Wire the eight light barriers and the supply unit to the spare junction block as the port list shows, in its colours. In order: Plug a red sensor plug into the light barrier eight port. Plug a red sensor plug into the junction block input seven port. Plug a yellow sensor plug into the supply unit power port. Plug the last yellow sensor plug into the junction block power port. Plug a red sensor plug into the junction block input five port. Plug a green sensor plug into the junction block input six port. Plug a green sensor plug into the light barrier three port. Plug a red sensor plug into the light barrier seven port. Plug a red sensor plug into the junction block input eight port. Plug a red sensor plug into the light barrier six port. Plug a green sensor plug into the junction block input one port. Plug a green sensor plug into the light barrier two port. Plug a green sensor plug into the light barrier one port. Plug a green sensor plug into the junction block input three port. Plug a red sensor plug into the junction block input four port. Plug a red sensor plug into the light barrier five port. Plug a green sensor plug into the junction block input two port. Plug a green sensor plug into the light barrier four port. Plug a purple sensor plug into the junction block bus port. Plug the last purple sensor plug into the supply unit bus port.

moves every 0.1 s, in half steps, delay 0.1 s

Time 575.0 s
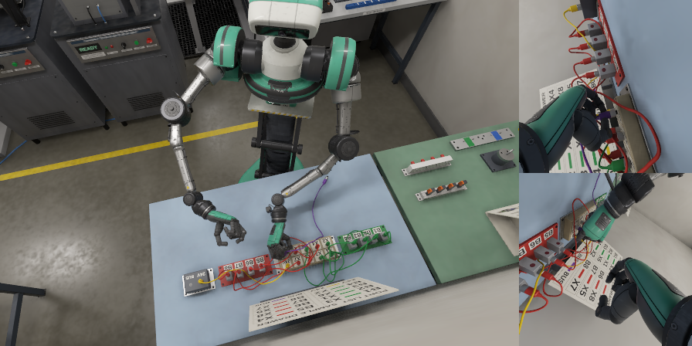C563 R469746306523517404597500523014t517526607i517568608m506543574r490540566l479539559e414702419 L518781304558547433572510569002t515465605i518442608m506455562r490457555l478458550e573731398

Lt505480489i504521486l501500501
L505522503t506480488i505522485
L504510502
L504500502e507494496
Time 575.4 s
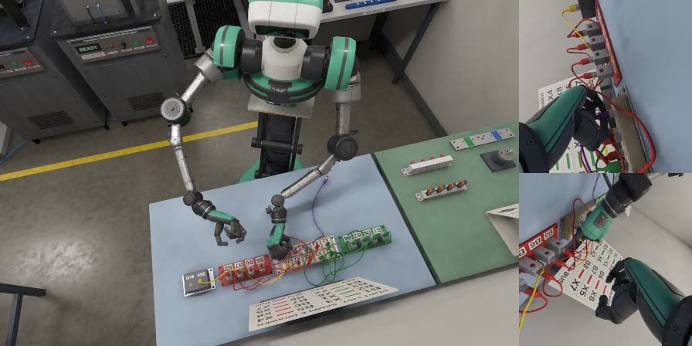C563 R469746306523517404597499523014t517526607i517568608m506543574r490540566l479539559e414702419 L518781303558547433572510569001t514465605i518442608m506455563r490457555l478458551e573731398

L503496500
L503492500
hold
hold
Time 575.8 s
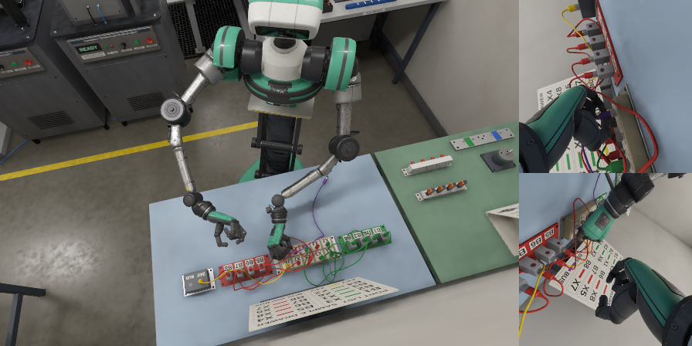C563 R469746306523517404597499524014t517526607i517568608m506543574r490540566l479539559e414702419 L518781303558547434572509569002t516465605i518442608m506455563r490457556l478458551e574730397

L500494500
hold
hold
L500496500501500499500
